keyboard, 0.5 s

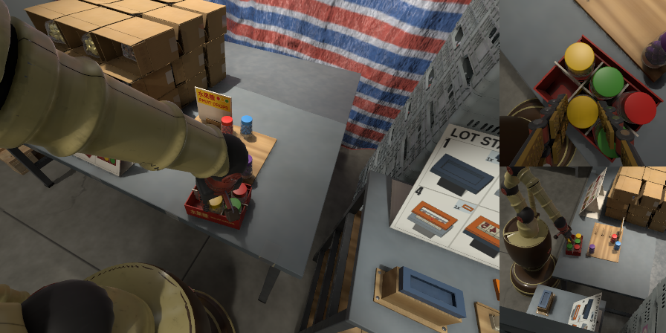R -74 545 348, -16 94 30, 89 0 46, 43. Base. Camera 632, 3 76 65, 100 -4 0

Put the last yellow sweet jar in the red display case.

> f1 z15
